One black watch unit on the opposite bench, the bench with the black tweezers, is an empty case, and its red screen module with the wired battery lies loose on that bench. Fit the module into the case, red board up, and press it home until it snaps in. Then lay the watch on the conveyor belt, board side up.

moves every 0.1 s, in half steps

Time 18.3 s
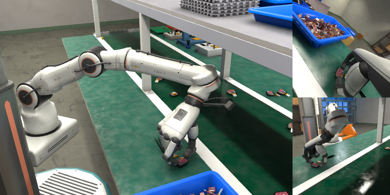C526 R524654444498600497424496435018t525538655i525591657m509563591r486560581l469559574e450583506

Rt499499500i499501500m499500500r500500501l500500501
Rt499498500i499502500
Rt499497500i499503500
Rt500497500i500503500
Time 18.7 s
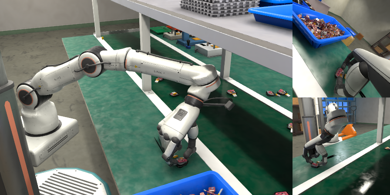C526 R524654444498600497424496435020t524537655i524593657m508563591r486560582l469559575e450583506

Rt500497500i500505500m500499505r500499503l500499502
Rt500499499m500500508r500500505
Rm500499510r500500506l501497505
Ri499501500m500500508r499500505l501499504
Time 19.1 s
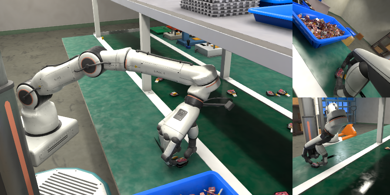C526 R524654444498600497424496435025t524534655i524598657m508562599r486560587l469557577e450583506

Rt499500500m500499506
R497490503r500500503l501500502
R497480503l500500502
R498476501r500499502l500500502
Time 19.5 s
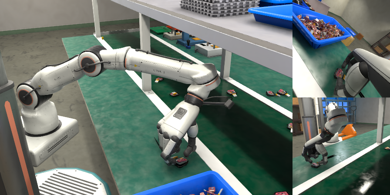C526 R523652444498600497424496435024t523534655i523598657m508561605r486559591l469556581e449582506

R498480501l500500503
R498486501r500499501
Rr500499501
Rr500499501l501499501
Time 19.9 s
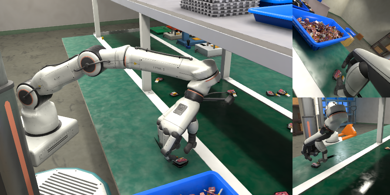C526 R524649444498600497424496435024t523534655i523598657m508561605r486558593l469556584e449582506

R498500501r500499501
Rt501504500i501497500
Rt501506500i501494500
hold
